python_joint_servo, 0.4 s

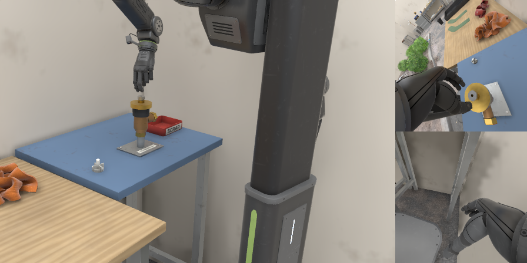R joints -19 10 -4 30 -31 29 59, 107 -243 634, -7 36 -93, 98 -15 -13, 81, tips 13 -10 103, 18 89 104, 3 90 105, -11 90 102, -24 88 86. L joints 98 11 -129 92 110 -77 -164, 430 80 1048, 7 -16 -98, 58 -79 17, 35, tips 13 -16 105, 20 -63 105, 5 -63 105, -8 -34 56, -18 -33 50. Torso joints 931. Base. Camera -701 929 1402, 67 -66 -34, -69 -72 6
right.servo_j([-0.337, 0.178, -0.068, 0.518, -0.543, 0.504, 1.023])
right.gripper.move(0.081)
right.move_thumb(0.013, -0.010, 0.103)
right.move_index(0.018, 0.089, 0.104)
right.move_middle(0.003, 0.090, 0.105)
right.move_ring(-0.011, 0.090, 0.102)
right.move_little(-0.024, 0.088, 0.086)
left.servo_j([1.708, 0.185, -2.260, 1.599, 1.920, -1.344, -2.871])
left.gripper.move(0.035)
left.move_thumb(0.013, -0.016, 0.105)
left.move_index(0.020, -0.063, 0.105)
left.move_middle(0.005, -0.063, 0.105)
left.move_ring(-0.008, -0.034, 0.056)
left.move_little(-0.018, -0.033, 0.050)
torso.move(0.931)
base.move(0.000, 0.000, 0.000)

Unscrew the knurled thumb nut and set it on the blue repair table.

right.servo_j([-0.341, 0.180, -0.070, 0.525, -0.543, 0.502, 1.027])
left.servo_j([1.694, 0.144, -2.293, 1.603, 1.841, -1.325, -2.911])
left.move_thumb(0.013, -0.015, 0.105)
left.move_index(0.020, -0.063, 0.106)
left.move_little(-0.017, -0.033, 0.051)
